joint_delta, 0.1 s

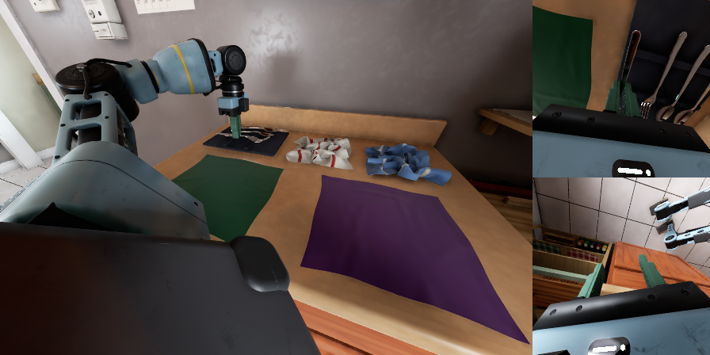R joints 139 41 -65 114 -65 115 -172, 418 -184 1005, 0 -1 -100, -96 29 0, 60. L joints 66 113 -25 86 110 -99 -55, 340 655 960, -1 -2 -100, 68 73 -2, 7. Torso joints 262. Base. Head 66 35. Camera 193 81 1180, 34 75 -57, 91 -41 0

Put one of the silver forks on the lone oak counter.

L557532453580529509539498 B500500500
